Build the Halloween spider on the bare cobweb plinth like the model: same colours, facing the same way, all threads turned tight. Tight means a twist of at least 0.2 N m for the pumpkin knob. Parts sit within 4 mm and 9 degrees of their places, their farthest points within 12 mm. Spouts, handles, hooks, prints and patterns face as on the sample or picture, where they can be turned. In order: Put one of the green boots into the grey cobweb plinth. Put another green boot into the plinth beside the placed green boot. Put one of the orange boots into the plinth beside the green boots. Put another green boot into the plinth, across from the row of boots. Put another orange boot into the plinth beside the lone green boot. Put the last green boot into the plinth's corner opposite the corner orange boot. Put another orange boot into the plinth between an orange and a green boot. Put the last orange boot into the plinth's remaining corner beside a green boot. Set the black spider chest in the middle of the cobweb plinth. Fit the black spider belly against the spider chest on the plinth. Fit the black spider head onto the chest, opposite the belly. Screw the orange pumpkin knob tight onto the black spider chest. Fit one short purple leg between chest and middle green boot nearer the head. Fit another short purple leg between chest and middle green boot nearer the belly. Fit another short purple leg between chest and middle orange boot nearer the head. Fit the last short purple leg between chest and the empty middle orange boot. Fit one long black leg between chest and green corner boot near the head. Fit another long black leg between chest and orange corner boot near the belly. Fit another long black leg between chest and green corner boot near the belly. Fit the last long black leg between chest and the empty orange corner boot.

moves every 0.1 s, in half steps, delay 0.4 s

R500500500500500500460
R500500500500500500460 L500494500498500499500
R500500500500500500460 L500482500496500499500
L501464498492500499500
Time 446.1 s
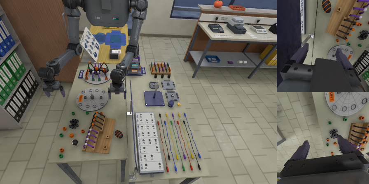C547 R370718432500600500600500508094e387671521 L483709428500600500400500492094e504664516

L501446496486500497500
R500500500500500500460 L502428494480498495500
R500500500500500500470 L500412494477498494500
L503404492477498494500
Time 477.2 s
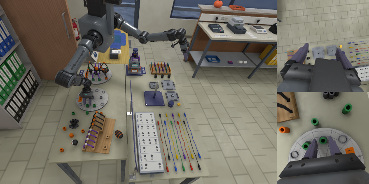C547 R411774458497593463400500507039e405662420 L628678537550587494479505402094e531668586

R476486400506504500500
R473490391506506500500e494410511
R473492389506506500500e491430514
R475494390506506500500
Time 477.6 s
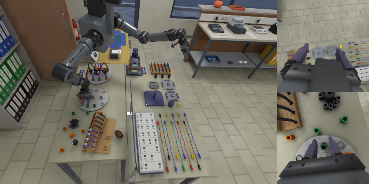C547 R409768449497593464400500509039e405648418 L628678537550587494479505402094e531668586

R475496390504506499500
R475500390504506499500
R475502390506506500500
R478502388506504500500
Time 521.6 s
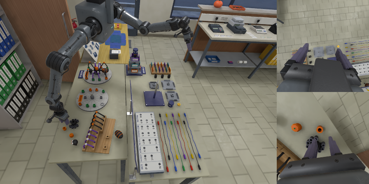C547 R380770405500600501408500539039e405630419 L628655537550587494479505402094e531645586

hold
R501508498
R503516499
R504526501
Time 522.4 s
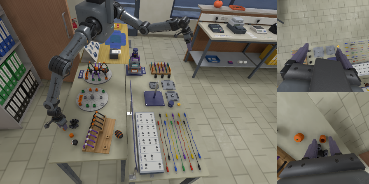C547 R378775399500600501409500541039e405637420 L628655537550587494479505402094e531645586

hold
hold
hold
R500500500499500502461
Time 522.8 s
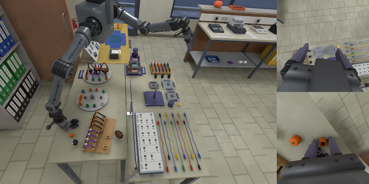C547 R379781399500600501409500541039e406643421 L628655537550587494479505402094e531645586

hold
hold
hold
hold
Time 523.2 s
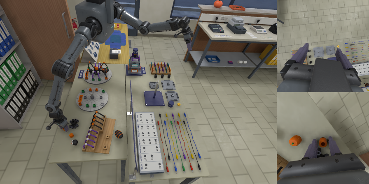C547 R379781399500600500409500541039e406644421 L628655537550587494479505402094e531645586

hold
hold
hold
R500490500
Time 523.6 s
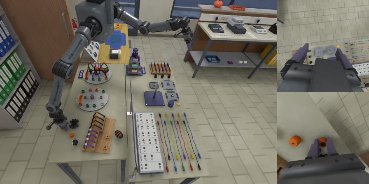C547 R379781399499600500409499541023e406643421 L628655537550587494479505402094e531645586

R501476503
R509460510
R519450519501498498500
R534444535501496498500
R550446551500494500500
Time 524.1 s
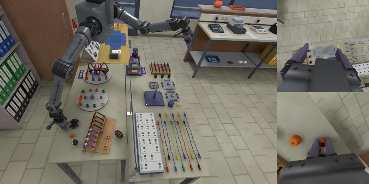C547 R379780399499600500409499541022e406642421 L628655537550587494479505402094e531645586

R563456567
R571464576502496501500
R576474580502494501500
R578482580500494500500
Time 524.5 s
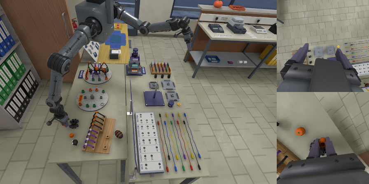C547 R383770403500600500408500539022e405629418 L628655537550587494479505402094e531645586

R577492582500494500500
R579500583503494499500
R579508583503494499500
R577514582500494500500
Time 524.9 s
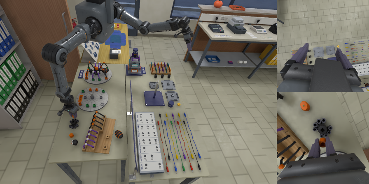C547 R399761419500600500406500535022e404616418 L628655537550587494479505402094e531645586

R577520582500494500500
R576526580500496500500
R572532574500496500500
R565536567500494500500
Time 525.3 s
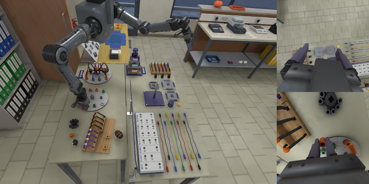C547 R416761438500600500405500531022e405618418 L628655537550587494479505402094e531645586

R551538554
R537536539500498500500
R522528522500498500500e525538507
R511520512
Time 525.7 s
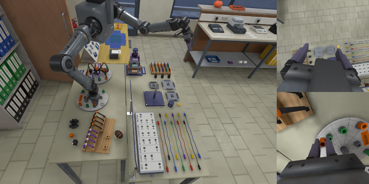C547 R433766455500600500404500527022e410633418 L628655537550587494479505402094e531645586

hold
R497504501
hold
R500500500
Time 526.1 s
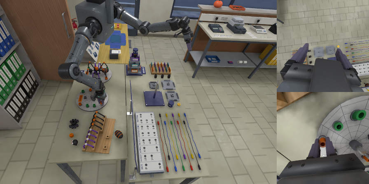C547 R442774465500600500403500525022e416646420 L628655537550587494479505402094e531645586

hold
R501506498
R501512498
R500514500
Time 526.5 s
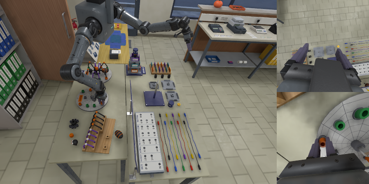C547 R442775465500600500403500525022e417647420 L628655537550587494479505402094e531645586

R499512502
hold
R500502500
hold
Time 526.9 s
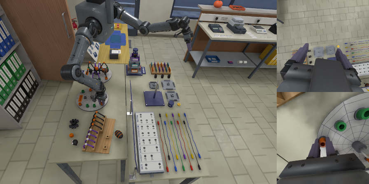C547 R442777465500600500403500525022e417648420 L628655537550587494479505402094e531645586

hold
R500502500500500500517
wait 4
R500500500
hold
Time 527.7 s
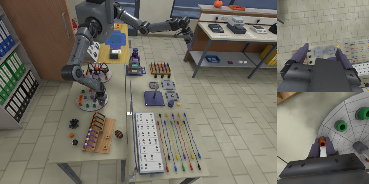C547 R442778465500600500403500525022e418649421 L628655537550587494479505402094e531645586

hold
R500488500500500500515
R498474499
R494464494500498500500
R488460485500494500500
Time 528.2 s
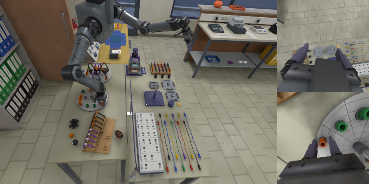C547 R442779465500600500403500525039e418649421 L628655537550587494479505402094e531645586

R470462466500490500500
R451468447500486500500
R433478430500484500500
R425484419500482500500
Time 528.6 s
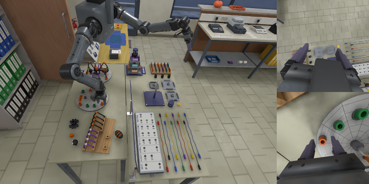C547 R442773465500600500403500524054e416645419 L628655537550587494479505402094e531645586

R420488413500480500500
R419492412500478500500
R420496413500478500500
R420500413500480500500
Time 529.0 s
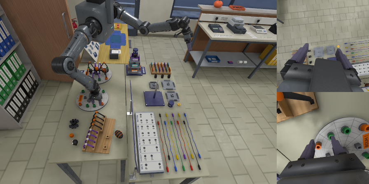C547 R432766454500600500401500514054e410632418 L628655537550587494479505402094e531645586

R422504415500482500500
R424508420500482500500
R437514433500484500500
R453518447500486500500
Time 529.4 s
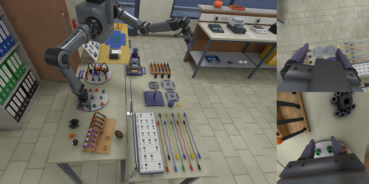C547 R414765434500600500400500498054e406621418 L628655537550587494479505402094e531645586

R471520469500490500500
R484520484
R496512494498498499500
R498504499
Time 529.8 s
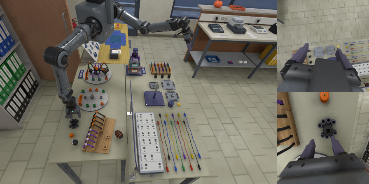C547 R397766417500600500401500484054e405621418 L627655537550587494479505402094e531645586

hold
R500500500
hold
R503506499
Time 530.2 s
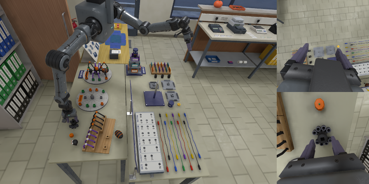C547 R393770412500600500402500479054e405626418 L628655537550587494479505402094e531645586

R503514499
R502524501
R500530500
R500526500
R500516500
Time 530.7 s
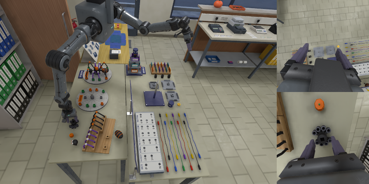C547 R393771412500600500402500479054e405626418 L628655537550587494479505402094e531645586

R500508500
hold
hold
R502500501500500500460
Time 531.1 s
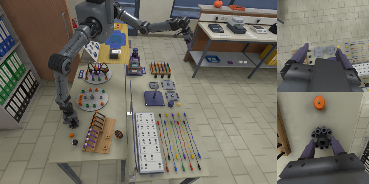C547 R393776412500600500402500479054e406632418 L628655537550587494479505402094e531645586

R502500501500500500460
R500500500500500500460
hold
hold
R500500500500500500460
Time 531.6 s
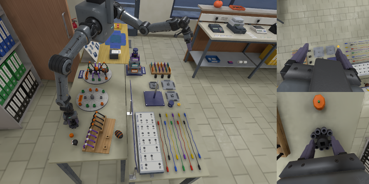C547 R393777412500600500402500479054e406633419 L628655537550587494479505402094e531645586

hold
hold
hold
hold
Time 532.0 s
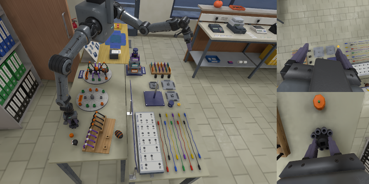C547 R393777412500600500402500479036e406633419 L628655537550587494479505402094e531645586

hold
R502488501
R502476505
R506466519500502500500
R513460543500504500500
R521456567500504500500
R527456586502504501500
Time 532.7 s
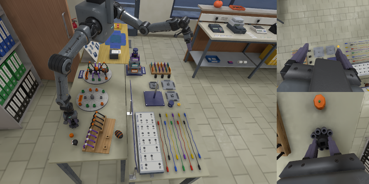C547 R394776412500600500402500479036e406632418 L628655537550587494479505402094e531645586

R529460597502504501500
R532464602500504500500
R533466605500506500500
R535468606501506498500
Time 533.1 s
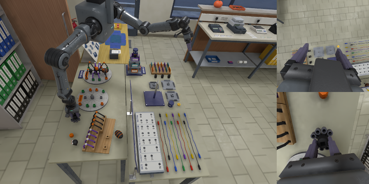C547 R397766423500600500402500482036e405623418 L628655537550587494479505402094e531645586

R535472606501504498500
R532474607502504501500
R533478605502506501500
R531484598500506500500
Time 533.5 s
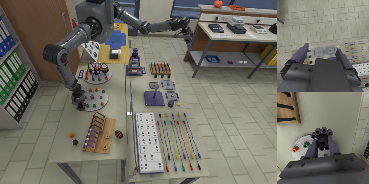C547 R404758446500600500401500486036e405617418 L628655537550587494479505402094e531645586

R526492583
R519500566500502500500
R513508543
R509514522
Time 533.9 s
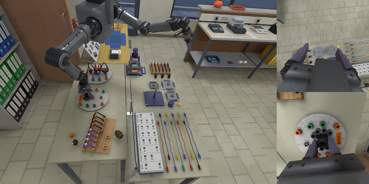C547 R412753470500600500401500489036e405622418 L628655537550587494479505402094e531645586

R504510508
hold
hold
R500500500
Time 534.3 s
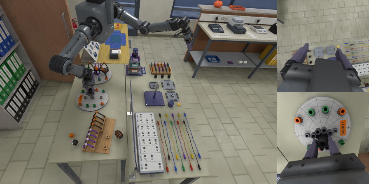C547 R416753483500600500400500491036e406634419 L628655537550587494479505402094e531645586

hold
R500504500500502500500
R500508500
R500510500
R500510500e509508499
R501510498
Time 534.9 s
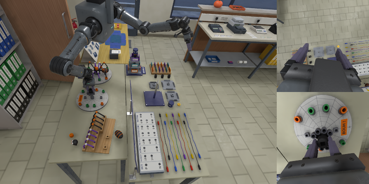C547 R416754483500600500400500491036e406636419 L628655537550587494479505402094e531645586

R503510499
R497510501
R497510501
R500510500
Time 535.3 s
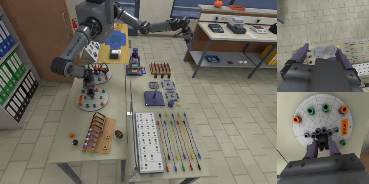C547 R416756483500600500400500492036e407638419 L628655537550587494479505402094e531645586

R501510498
R500512500
R500512500
R500510500
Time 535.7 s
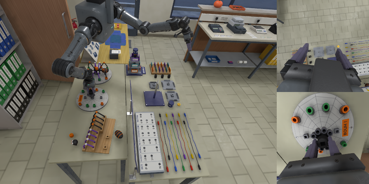C547 R416759483500600500400500492036e408640420 L628655537550587494479505402094e531645586

R500510500
R500510500
R500510500
R500510500
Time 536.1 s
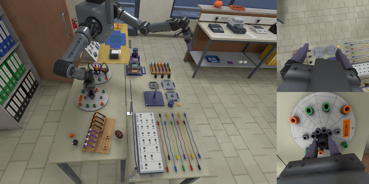C547 R416761483500600500400500492036e408642420 L628655537550587494479505402094e531645586

R500510500
R500510500
R500512500
R500512500
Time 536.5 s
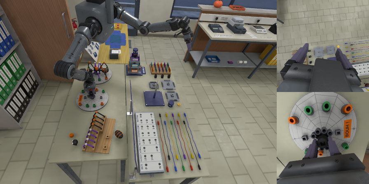C547 R416764483500600500400500492036e409644420 L628655537550587494479505402094e531645586

R500510500
R500510500
R500510500
hold
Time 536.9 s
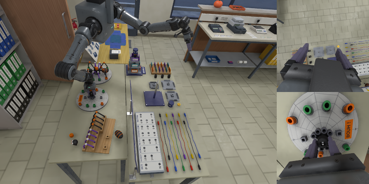C547 R416766483500600500400500492036e409646421 L628655537550587494479505402094e531645586

hold
R500502500500500500516
hold
hold
